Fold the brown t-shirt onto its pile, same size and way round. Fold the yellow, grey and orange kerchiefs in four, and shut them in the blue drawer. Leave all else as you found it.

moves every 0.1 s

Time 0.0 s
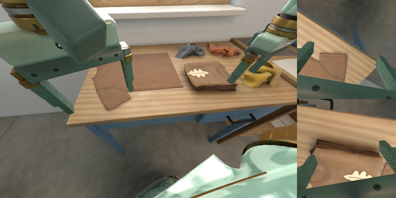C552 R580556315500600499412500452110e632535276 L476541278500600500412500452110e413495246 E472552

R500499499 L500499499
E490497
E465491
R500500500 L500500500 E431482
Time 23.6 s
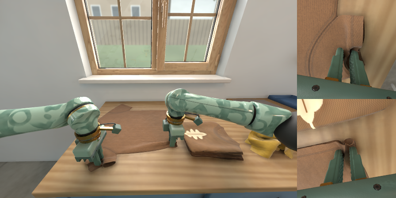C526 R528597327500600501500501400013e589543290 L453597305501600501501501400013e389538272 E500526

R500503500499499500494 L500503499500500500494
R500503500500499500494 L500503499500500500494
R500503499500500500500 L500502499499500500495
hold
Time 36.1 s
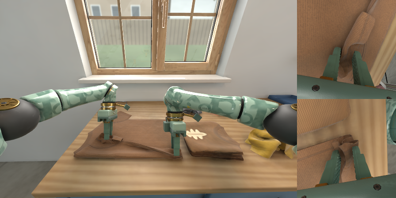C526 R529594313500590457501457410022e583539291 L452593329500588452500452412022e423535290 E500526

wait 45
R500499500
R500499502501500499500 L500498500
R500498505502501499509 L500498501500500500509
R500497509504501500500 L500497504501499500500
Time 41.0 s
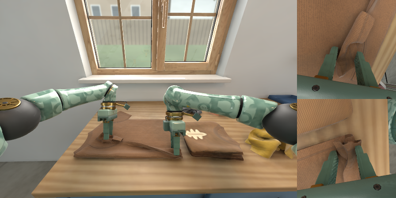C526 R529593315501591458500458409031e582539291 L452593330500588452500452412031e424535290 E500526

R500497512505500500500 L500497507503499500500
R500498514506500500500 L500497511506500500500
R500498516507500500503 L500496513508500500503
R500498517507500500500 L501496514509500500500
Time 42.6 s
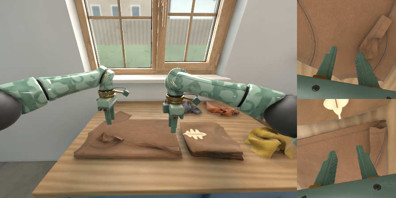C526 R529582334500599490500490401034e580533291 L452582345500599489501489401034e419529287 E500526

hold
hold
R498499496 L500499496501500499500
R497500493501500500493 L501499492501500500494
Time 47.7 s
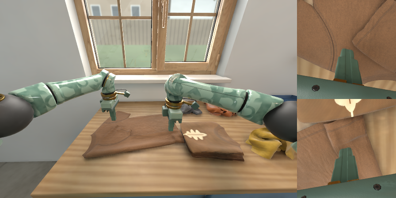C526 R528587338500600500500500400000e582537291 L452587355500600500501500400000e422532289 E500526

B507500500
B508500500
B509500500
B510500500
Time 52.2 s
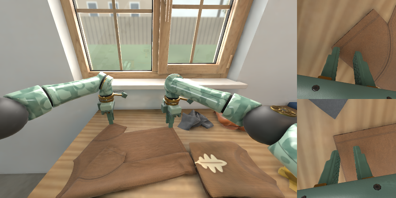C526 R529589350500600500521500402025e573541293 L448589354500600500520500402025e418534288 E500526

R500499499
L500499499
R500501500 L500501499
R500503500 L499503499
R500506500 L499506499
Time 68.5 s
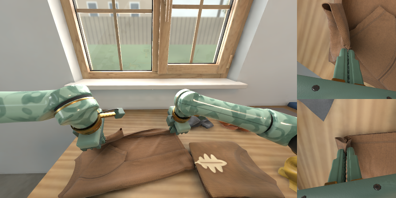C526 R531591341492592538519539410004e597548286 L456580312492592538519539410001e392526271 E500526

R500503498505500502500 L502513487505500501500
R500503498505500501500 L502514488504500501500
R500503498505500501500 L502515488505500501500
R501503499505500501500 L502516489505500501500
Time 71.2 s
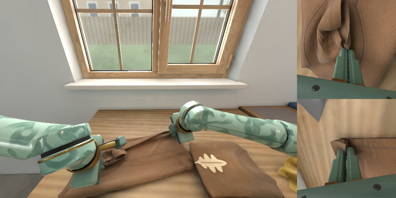C526 R532594338489585551518552416004e603552282 L459592297492593535519536409001e393531274 E500526

R501500495 L503501487491500498500
R501501496 L502501489492500498500
R500501497 L501501491494500499500
R500501497 L501501494496500499500
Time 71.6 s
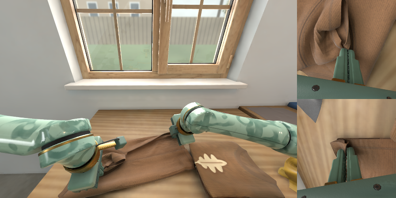C526 R532594336489585551518552416004e604552282 L460592293494597526520526406001e392532274 E500526

L501501497
L500500498499500500500
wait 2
L500500500
hold
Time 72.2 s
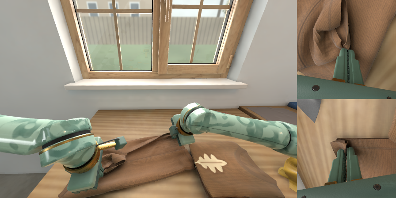C526 R532594336489586551518552416004e604553282 L460593292495597524520525405001e392532274 E500526

R500499499500500500518 L500500500500500500521
L500499499
hold
hold
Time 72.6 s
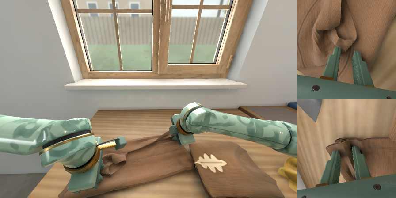C526 R532594336489585551518552416022e604552282 L460593292495597524520525405022e392532274 E500526

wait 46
R501500499 L500498500
R501498496499500500500 L500495499
R502494494497500499500 L501491497499500500500
R502488491495500499500 L501487496497500499500
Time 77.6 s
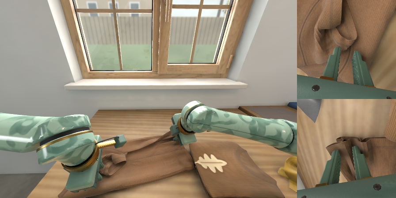C526 R532593335490586549518550416022e604551282 L460591292495597523520524405022e392531274 E500526

R502485491494500499500 L501484498497500499500
R501485494493501498500 L500483500496500499500
R499486499491501498500 L499485503496500499500
R496487504491500498500 L497487511495500499500
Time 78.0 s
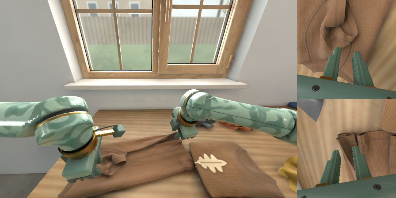C526 R532586333492592538518539410022e602545283 L460584292496598517520518404022e391529272 E500526

R494489509491499498500 L496489518495500499500
R493491512491500498500 L496491522496500499500
R492494513490500498500 L495494523496500499500
R492496512491500498500 L495497523496500499500
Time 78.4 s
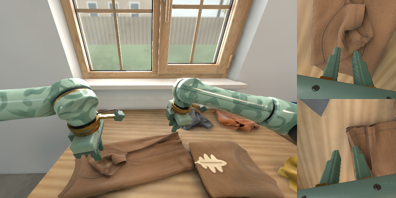C526 R529583338494597525520526405022e594541287 L458581302498599510521511403022e392528272 E500526

R493499512492500498500 L496499521496500499500
R493500512492500498500 L497500520497500500500
R494500512492500498500 L496500520497500500500
R494501512492500498500 L496501521497500499500
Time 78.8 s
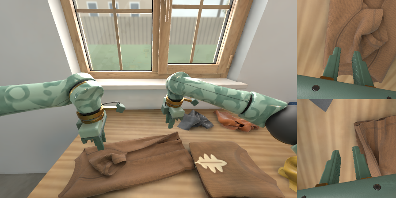C526 R527583342497599514520515403022e584539291 L457581310498600505521506402022e394528274 E500526

R494502512492500498500 L496502520497500499500
R494503512492500498500 L496503519498500499500
R496503510494500498500 L497504516498500499500
R497503507496500499500 L498504511
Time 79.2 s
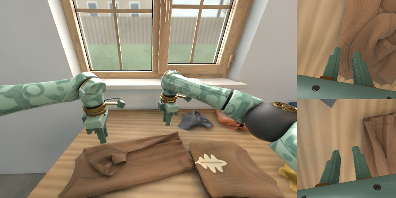C526 R525585348500600502521502402022e573539293 L455583318500600501521500402022e396529276 E500526

R498502504498500500500 L499502507499500500500
R499500502499500500500
hold
hold
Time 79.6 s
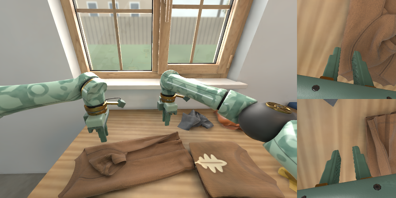C526 R524585349500600500521500402022e569539294 L455583320500600500521500402022e397529277 E500526

hold
R501502499500500500496 L499502501500500500497
R502504500 L497506502
R504507500 L496509503
R505509500 L495511504
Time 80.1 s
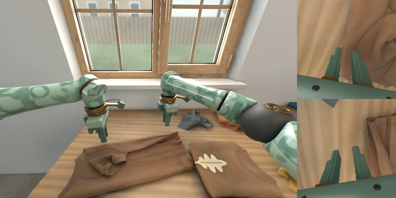C526 R525587349500600500521500402022e570540294 L454585321500600500521500402019e397530277 E500526

R505510499 L496513503
R505510499500500500479 L497515501501500500481
R505510496 L499515497
R506510491 L501513492
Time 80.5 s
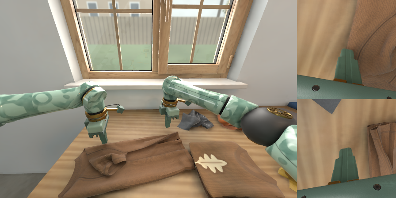C526 R527592348500600500521500402000e573543293 L452592321500600500521500402000e396534277 E500526

R505507488 L503508487
R505503486 L505504485
R504501486 L506502483
R504500487 L507501483
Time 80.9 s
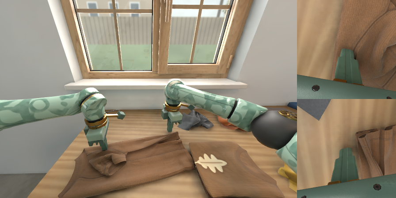C526 R529594344500600500521500402000e579544292 L454594317500600501521501402000e394535276 E500526

R503500487 L507500483
R503499487 L508499483
R503499488 L509499482
R503499488 L509500482
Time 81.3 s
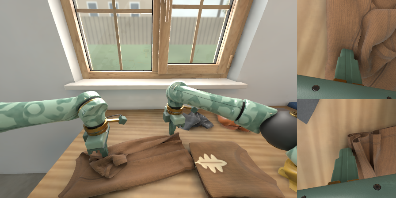C526 R530594338500600500521500402000e584544291 L458594309500600501521501402000e394536276 E500526

R504500487 L508500483
R504500487 L508499483
R504500487 L509499482
R503500486 L510500482
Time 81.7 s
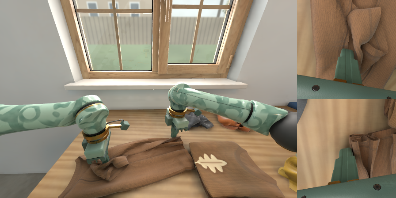C526 R532594334500600500521500402000e588544290 L461594303500600501521501402000e394536276 E500526

R503501486 L509500482
R504501487 L509499482
R503500489 L508499484
R503499490 L507499486
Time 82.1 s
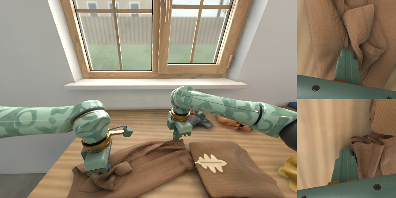C526 R533595328500600500521500402000e592544288 L465594295500600501521501402000e395536277 E500526

R502497491 L506497488
R502494491 L505494490
R502488492 L505489491
R502484493 L504485491
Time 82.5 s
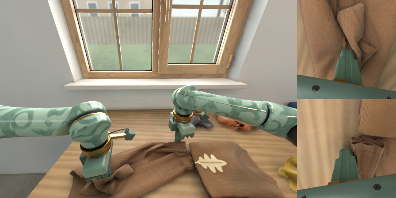C526 R534592325500600500521500402000e595542287 L467592291500600501521501402000e397535278 E500526

R501481495 L503482493
R501482496500500499500 L503483495
R500486497 L502486496499500501500
R500490498 L501490497
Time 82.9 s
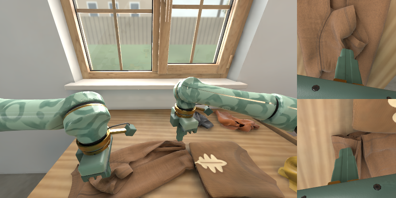C526 R534586323500600500520500402000e595537286 L469585288500600500521500402000e398531278 E500526

R500494498 L500494498
R500497499
L500499500
hold
hold
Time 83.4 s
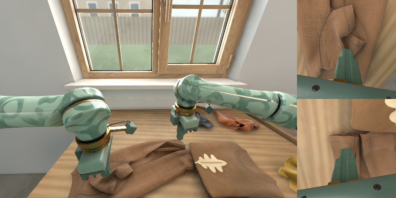C526 R534584323500600500521500402000e595536286 L469584288500600500521500402000e398530278 E500526

L498500499500499500500
R499500499500501500513 L495501499500498500514
R498501499500502500500 L492501498500497500500
R498502499500503500511 L489502497501497500526
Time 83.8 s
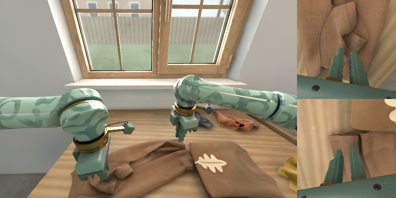C526 R534585323500600500519500402013e595536286 L467584288500600500523500403014e396531277 E500526

R498502498500503500500 L486502497501496500500
R497502498500503501510 L485502497500495500512
R497502498500503501500 L484502497500495500500
R497502498500503500509 L485503497500495500510
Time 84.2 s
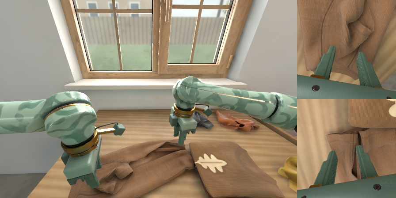C526 R533586322500600500515500401034e594536286 L461586287500600501529501404038e391532273 E500526

R497502498500503500500 L486502497500495500500
R497501498500503500504 L488502498500496500504
R499501499 L491501498500497500500
R499500499 L494501498
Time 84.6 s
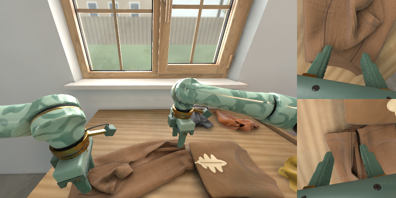C526 R532587322500600500511500401047e594536287 L456587286500600500535500406052e386534269 E500526

L497500499500499500500
hold
hold
hold
R500502499501501500500 L500502499
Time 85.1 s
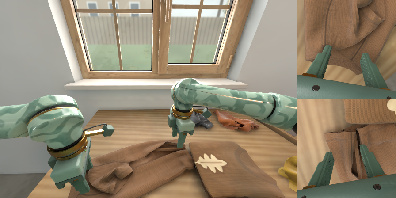C526 R532587322500600500511500401047e594536287 L455587286500600500536500407052e385534268 E500526

R501505498501501500504 L500504499
R501508498 L500507499
R501509497 L501509500
R501510497 L501510500
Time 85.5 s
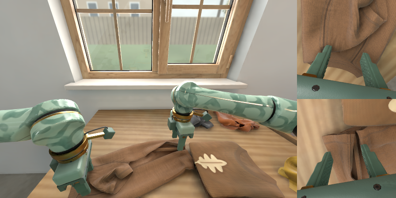C526 R532589321500600500510500401051e594538287 L455589286500600500536500407052e385535269 E500526

R501510497500500500505 L501510500
R500508497 L501508499
R500506497 L500506499
hold
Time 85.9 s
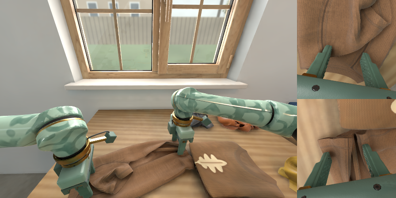C526 R532593320500600500510500401056e595540287 L455593286500600500536500407052e386537269 E500526

hold
R500499500
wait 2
R500500499 L500500500
R500501499 L500501500
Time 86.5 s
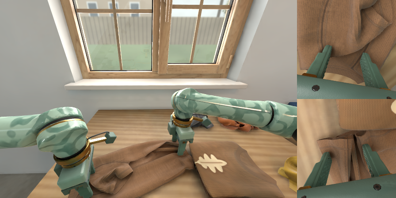C526 R532594320500600500510500401056e595541287 L455594286500600500536500407052e385538269 E500526

hold
R500501500 L501501499
R500501500 L501501499
L500501499
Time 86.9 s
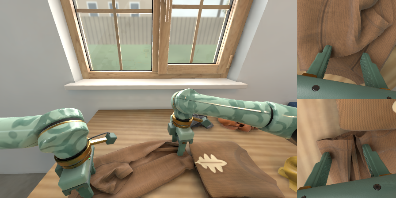C526 R532595320500600500510500401056e595541287 L456594286500600500536500407052e386538269 E500526

R500501499 L500501499
R500501499 L500501499
R501501500 L500501499
R501501500 L500501500
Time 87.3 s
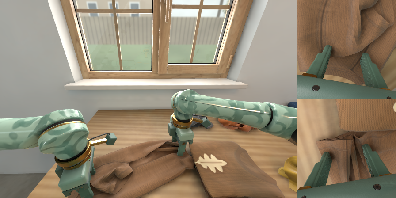C526 R532595320500600500510500401056e595541287 L455595286500600500536500407052e386538269 E500526

R500501499 L500501500
R500501499500500500512 L500501499500500500515
R500502499 L500501499
hold
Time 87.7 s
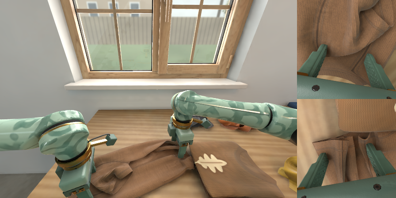C526 R532596320500600500510500401068e595542287 L455596286500600500536500407067e386539269 E500526

L500501500
R500500500500500500513 L500501500500500500514
hold
R500501500500500500513 L500500500500500500515
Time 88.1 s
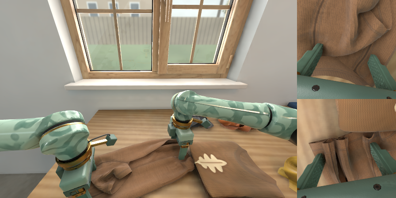C526 R532596320500600500510500401093e595542287 L455596286500600500536500407094e386539269 E500526

hold
R500501499501500500512 L500501499500500500514
hold
hold
